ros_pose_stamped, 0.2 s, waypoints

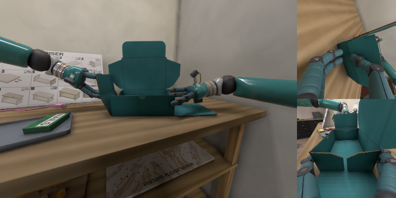R 573 -101 50, 4 98 -22, 100 -4 0, 126, tips 0 -85 140, 12 79 143, -12 78 144. L 617 161 76, 17 -86 -48, -38 -51 77, 17, tips 0 18 145, 12 -17 146, -12 -17 146. Base. Head -3 13. Camera 188 -4 136, 97 -5 -23, -5 -100 0
right_pose: {position: {x: 0.5731, y: -0.1013, z: 0.0501}, orientation: {x: -0.561, y: -0.542, z: -0.452, w: 0.433}}
right_gripper: {position: 0.1261}
right_thumb: {thumb_x: 0.0000, thumb_y: -0.0854, thumb_z: 0.1398}
right_index: {index_x: 0.0115, index_y: 0.0794, index_z: 0.1433}
right_middle: {middle_x: -0.0115, middle_y: 0.0783, middle_z: 0.1444}
left_pose: {position: {x: 0.6173, y: 0.1613, z: 0.0755}, orientation: {x: 0.851, y: -0.129, z: 0.172, w: 0.479}}
left_gripper: {position: 0.0173}
left_thumb: {thumb_x: 0.0000, thumb_y: 0.0178, thumb_z: 0.1453}
left_index: {index_x: 0.0115, index_y: -0.0167, index_z: 0.1461}
left_middle: {middle_x: -0.0115, middle_y: -0.0166, middle_z: 0.1461}
base: {forward: 0.0000, left: 0.0000, turn_left: 0.000}
head: {pan: -0.047, tilt: 0.229}

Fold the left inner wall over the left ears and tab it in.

right_pose: {position: {x: 0.5732, y: -0.1010, z: 0.0499}, orientation: {x: -0.561, y: -0.542, z: -0.452, w: 0.433}}
right_gripper: {position: 0.1257}
right_thumb: {thumb_x: 0.0000, thumb_y: -0.0811, thumb_z: 0.1421}
right_index: {index_x: 0.0115, index_y: 0.0774, index_z: 0.1447}
right_middle: {middle_x: -0.0115, middle_y: 0.0748, middle_z: 0.1460}
left_pose: {position: {x: 0.6155, y: 0.1321, z: 0.0808}, orientation: {x: 0.853, y: -0.125, z: 0.174, w: 0.476}}
left_gripper: {position: 0.0176}
left_thumb: {thumb_x: 0.0000, thumb_y: 0.0184, thumb_z: 0.1455}
left_index: {index_x: 0.0115, index_y: -0.0169, index_z: 0.1469}
left_middle: {middle_x: -0.0115, middle_y: -0.0168, middle_z: 0.1469}
base: {forward: 0.0000, left: -0.0001, turn_left: 0.000}
